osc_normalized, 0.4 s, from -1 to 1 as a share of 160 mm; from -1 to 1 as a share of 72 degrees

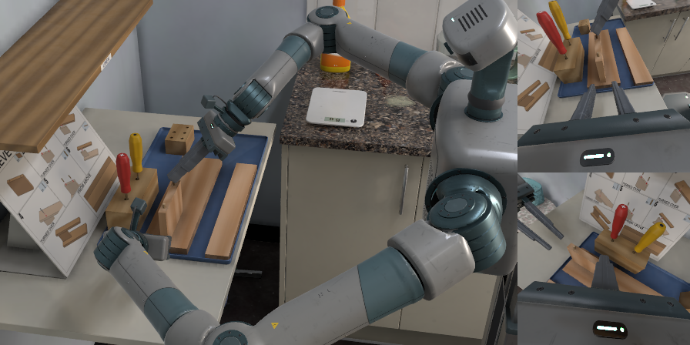R 702 -115 139, 65 34 -68, 46 -89 0, 0. L 693 59 85, 4 -82 -57, -100 -4 0, 40. Base. Camera 201 1258 1136, 18 -81 -56, -98 -21 0

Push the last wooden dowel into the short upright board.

[-0.021, -0.005, 0.189, -0.008, 0.007, 0.036, 1.00, 0.008, 0.001, -0.006, 0.000, 0.000, 0.000, 0.38, 0.000, 0.000, 0.000]
